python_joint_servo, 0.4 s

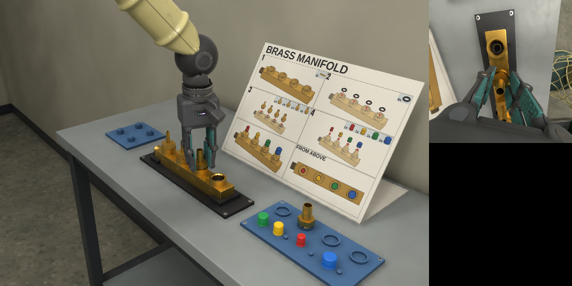R joints 153 2 -14 112 8 -40 96, 673 -351 73, 2 0 -100, -91 42 -2, 30. Torso joints 528. Camera 126 -1006 537, 60 66 -45, 74 -67 0
arm.servo_j([2.663, 0.028, -0.240, 1.950, 0.135, -0.706, 1.680])
arm.gripper.move(0.030)
torso.move(0.528)

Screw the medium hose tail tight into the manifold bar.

arm.servo_j([2.605, -0.148, -0.386, 1.948, 0.468, -0.769, 2.275])
arm.gripper.move(0.020)
torso.move(0.527)
